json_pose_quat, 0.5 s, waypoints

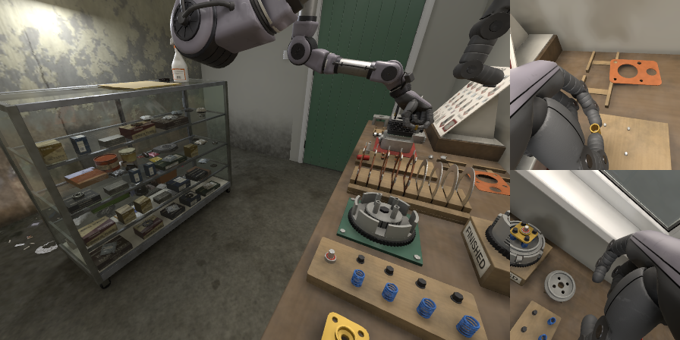R 431 -315 1119, 0 0 -100, 100 0 0, 23, tips 15 20 109, 23 72 110, 5 43 74, -11 40 66, -27 38 59. L 434 282 930, 16 -39 -91, -85 -52 8, 0, tips 15 -33 108, 21 -53 110, 5 -44 68, -12 -41 61, -27 -38 55. Base. Camera 322 -624 1143, -45 76 -46, 86 51 1
{"right": {"position": [0.431, -0.315, 1.119], "rotation": [0.001, -0.706, -0.708, 0.001], "gripper": 0.023, "thumb": [0.015, 0.020, 0.109], "index": [0.023, 0.072, 0.110], "middle": [0.005, 0.043, 0.074], "ring": [-0.011, 0.040, 0.066], "little": [-0.027, 0.038, 0.059]}, "left": {"position": [0.434, 0.282, 0.930], "rotation": [0.139, 0.856, -0.468, 0.167], "gripper": 0.000, "thumb": [0.015, -0.033, 0.108], "index": [0.021, -0.053, 0.110], "middle": [0.005, -0.044, 0.068], "ring": [-0.012, -0.041, 0.061], "little": [-0.027, -0.038, 0.055]}, "base": [0.000, 0.000, 0.000]}

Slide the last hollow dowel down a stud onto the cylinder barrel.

{"right": {"rotation": [0.000, -0.706, -0.708, 0.001], "thumb": [0.015, 0.019, 0.109], "middle": [0.005, 0.043, 0.073], "ring": [-0.011, 0.041, 0.066]}, "left": {"position": [0.376, 0.335, 1.024], "rotation": [0.111, 0.909, -0.355, 0.188], "thumb": [0.017, -0.038, 0.107], "index": [0.021, -0.048, 0.108], "middle": [0.005, -0.044, 0.065], "ring": [-0.012, -0.042, 0.059], "little": [-0.027, -0.040, 0.052]}}
